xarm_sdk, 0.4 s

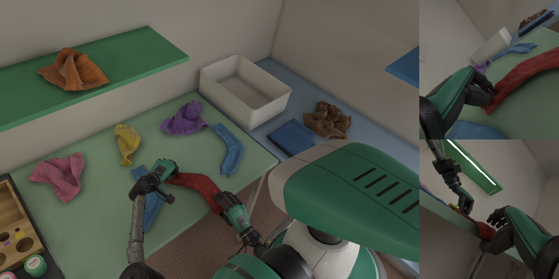R 408 -65 1, 91 -6 -41, 41 -3 91, 52, tips 15 14 124, 21 81 125, 4 81 125, -13 81 122, -28 83 110. L 613 -10 18, 18 -47 -86, -33 80 -51, 0, tips 15 -42 123, 21 -55 126, 4 -53 125, -13 -49 122, -27 -51 109. Base. Camera 12 437 1015, 48 -50 -72, -65 -76 9
right.set_servo_cartesian([408.4, -65.1, 0.6, 114.1, 0.0, 86.4])
right.set_gripper_position(463)
right.move_thumb(15.1, 13.9, 124.2)
right.move_index(21.1, 81.1, 125.3)
right.move_middle(4.0, 81.3, 125.4)
right.move_ring(-12.6, 80.5, 121.8)
right.move_little(-27.9, 83.2, 109.7)
left.set_servo_cartesian([612.8, -9.5, 18.1, -149.6, -0.6, -157.9])
left.set_gripper_position(0)
left.move_thumb(14.9, -42.1, 123.1)
left.move_index(20.7, -54.7, 125.6)
left.move_middle(4.0, -53.1, 124.9)
left.move_ring(-12.6, -48.8, 121.9)
left.move_little(-27.2, -50.9, 109.0)
base.move(0.0, 0.0, 0.0)

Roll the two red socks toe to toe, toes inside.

right.set_servo_cartesian([406.0, -65.3, 3.9, 114.1, 0.0, 86.4])
right.set_gripper_position(358)
right.move_thumb(15.2, 20.5, 124.2)
right.move_index(21.1, 74.2, 125.3)
right.move_middle(4.0, 75.9, 125.4)
right.move_ring(-12.6, 72.8, 121.8)
right.move_little(-27.9, 75.4, 109.5)
left.set_servo_cartesian([612.3, -9.6, 15.9, -149.7, -0.6, -158.0])
left.set_gripper_position(2)
left.move_thumb(15.3, -38.9, 123.8)
left.move_index(21.1, -54.2, 125.2)
left.move_middle(4.0, -53.2, 124.2)
left.move_ring(-12.6, -48.7, 121.9)
left.move_little(-27.5, -51.3, 109.0)
base.move(0.1, -0.1, 0.0)
